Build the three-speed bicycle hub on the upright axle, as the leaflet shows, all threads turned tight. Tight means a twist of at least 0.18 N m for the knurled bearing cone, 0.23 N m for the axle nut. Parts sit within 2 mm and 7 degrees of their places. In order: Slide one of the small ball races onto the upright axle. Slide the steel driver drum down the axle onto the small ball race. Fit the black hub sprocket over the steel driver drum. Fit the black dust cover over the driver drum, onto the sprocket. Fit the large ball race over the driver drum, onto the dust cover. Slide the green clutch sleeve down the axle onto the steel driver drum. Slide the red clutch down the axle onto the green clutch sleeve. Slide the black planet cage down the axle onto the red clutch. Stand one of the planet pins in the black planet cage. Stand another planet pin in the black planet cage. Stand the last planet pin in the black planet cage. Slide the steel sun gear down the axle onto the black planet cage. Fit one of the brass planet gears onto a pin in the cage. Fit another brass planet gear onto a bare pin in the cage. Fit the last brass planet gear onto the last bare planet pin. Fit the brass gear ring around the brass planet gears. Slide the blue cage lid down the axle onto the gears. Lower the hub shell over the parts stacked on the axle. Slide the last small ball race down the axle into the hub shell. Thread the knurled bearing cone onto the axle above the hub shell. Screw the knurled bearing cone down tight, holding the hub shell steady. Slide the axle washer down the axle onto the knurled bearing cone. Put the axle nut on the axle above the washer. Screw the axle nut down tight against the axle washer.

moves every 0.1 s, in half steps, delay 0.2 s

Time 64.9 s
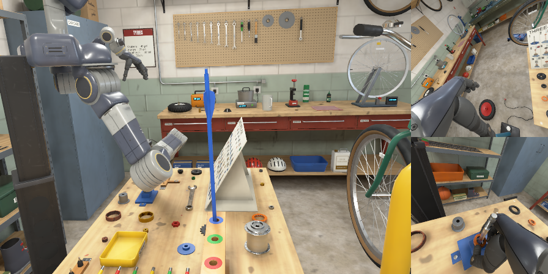C515 R433625517476591467435510575014t518526607i517566608m506545564r490543557l478542551e456577440 L408522626500600500418500443096t515512623i521394624m504394625r487393622l472396602e324516620

R497504501i501496499m500500501l500499501
R497504501t499501499r500500501
R498504499m500499502r500499502l501499502
R499506497i500496498
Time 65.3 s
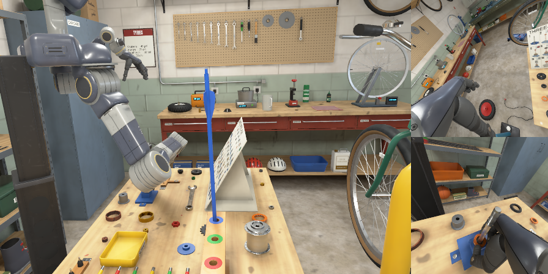C515 R433627518476591467435510575014t518526607i518566608m506545564r490543556l478542551e455577440 L408522626500600500418500443096t515512623i521394624m504394625r487393622l472396602e324516620

hold
R499502497
hold
hold
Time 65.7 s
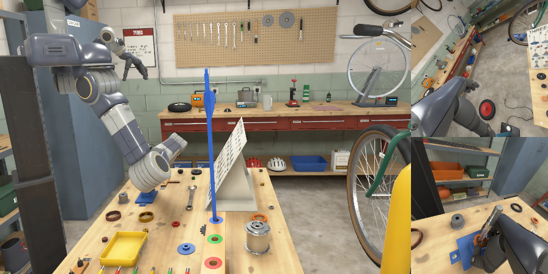C515 R433628518476591467435510575014t517526607i517566608m506544565r490542558l479541553e455577440 L408522626500600500418500443096t515512623i521394624m504394625r487393622l472396602e324516620

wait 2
R499500497
R499502497t500501499i500497499m500500501
Ri500499500
Rt500499500i500501500m500500499
Rt500497500i500502500m500500499
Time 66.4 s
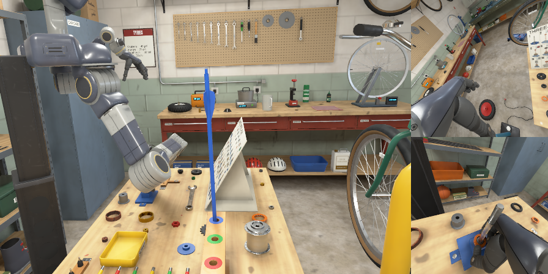C515 R433628517476591468435510575014t517526606i517566608m506544565r490542558l479541553e455577440 L408522626500600500418500443096t515512623i521394624m504394625r487393622l472396602e324516620

Rt500496501i500503500
Rt499495501i499504500
Rt499497500i499505500m500500504r500500502l500499502
Rm500500506l500500503
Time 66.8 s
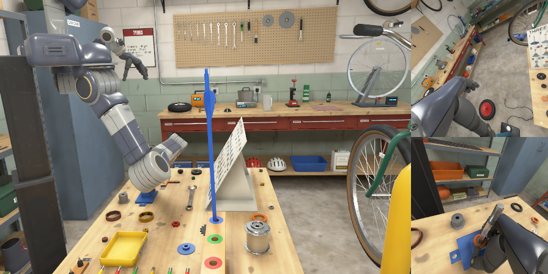C515 R433628517476591468435510575018t517523607i517569608m506544565r490542558l479541553e455577440 L408522626500600500418500443096t515512623i521394624m504394625r487393622l472396602e324516620

Rm500499507r500497504l500499503
Rm500500505r500498504l500500503
Rm500500504
Rr500500502l500500502
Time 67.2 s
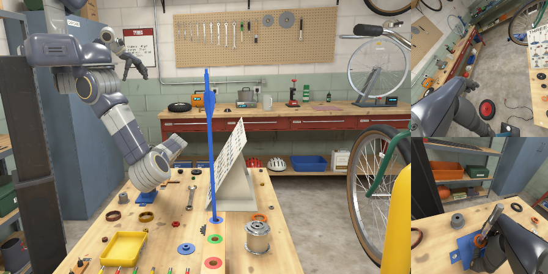C515 R433628517476591468435510575022t516521607i516573608m506543572r490540562l478540556e455577440 L408522626500600500418500443096t515512623i521394624m504394625r487393622l472396602e324516620

Rr500500502
hold
Rl501500501
Rr500501501
Li499500500m500507500r500502500
Rl500499501 Li497500500m500533494r500520501l501508504
Li495500500m501556473r501552487l503537506
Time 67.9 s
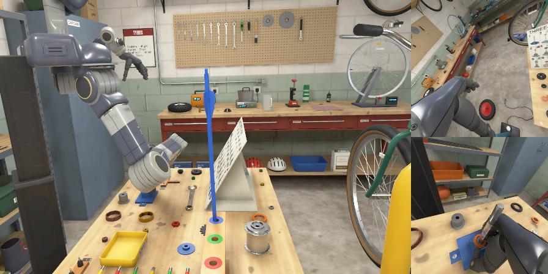C515 R433628517476591468435510575023t516521607i516573608m506544574r490540566l479540559e455577440 L408522626500600500418500443096t515512623i521394624m504395625r488394622l472396602e324516620

Li495500500m502552456r502563457l507561486
Lm502529460r502543447l506555457
Lm501509477r502515460l505528453
Lm501503492r501502486l501504471
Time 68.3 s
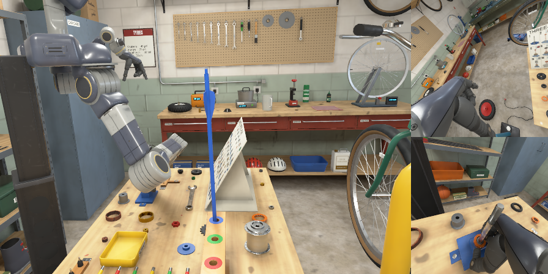C515 R433628517476591468435510575023t516521607i516573608m506544574r490540566l478539560e455577440 L408522626500600500418500443072t515512623i515395624m506455585r489459584l478457590e324516620

Lm500500495r500500498l500499491
Lr500500498l500499497
R503494499 L503502492500502500500t500492502i500514502m500499497r500499496l500500498
R505484503 L506510485500504500500t500488501i500517498r500500497
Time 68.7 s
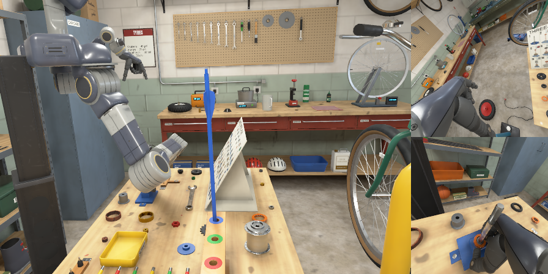C515 R433628517476591468435510575023t516521607i516573608m506544574r490540566l478539560e455577440 L408522626500600500418500443072t515512623i515395624m506457576r490460570l479461561e324516620

R513474509 L513522470498510499500t500489501i500515496
R524466518 L523534455497516498500t500490499i500512487
R534458518501504498500 L533546440497520498500t500491494i501512485
R542452509503512499500 L538556429495524497500t500488487e524534507
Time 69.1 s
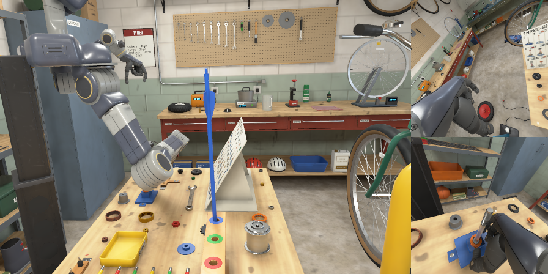C515 R436623520476592468435510575023t516521607i516573608m506544574r490540566l478539560e458576443 L411527620501600499414500449049t515500624i515415620m506456574r490460566l479461559e326520621

R551446496506520499500 L537560424495526497500t500488483i500503494e525536505
R559438484507526497500 L537560421495526497500t500491488i499498500e530540506
R566436477508530496500 L534562421494528498500t500493498i501507498m500500499r500500499l500500499
R569438469508530496500 L529566421494530498500t500500499i500501500m500501500l501500500
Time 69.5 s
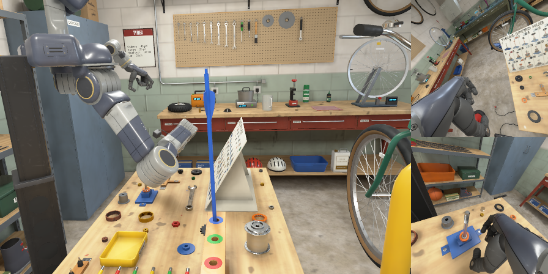C515 R448611521473593474447508584023t516521607i516573608m506544574r490540566l478539560e460573439 L420540604502600495406500466030t516485609i516423608m506456574r490460566l479461559e331528623

R571442463507532497500e491482456 L525568423494530498500t501496498i501504498
R572448457507532497500e487482455 L520570424494530498500t501490495i501507498m500500497r500500497l500499498
R570454451506532494500e482484459 L513570424494530498500t500502500i500499500m500499500r500500501l500500501
R567458447506532494500e478486461 L505572424494532498500t500503500i499496501r500500501l500500501
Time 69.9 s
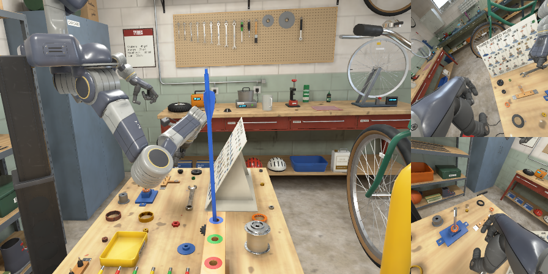C515 R464598514471595487469504595023t516521607i516573608m506544574r490540566l478539560e457569430 L426555587500599490401499489022t516479607i517428606m506457574r490460565l479461559e338540622

R562464448505530496500 L497574426493534500500m500500502
R553472454502526497500 L489574427493534500500e494552474
R541480465502518497500 L482576430493534500500e486546471
R527486475502512497500 L474576432493532500500e482544469
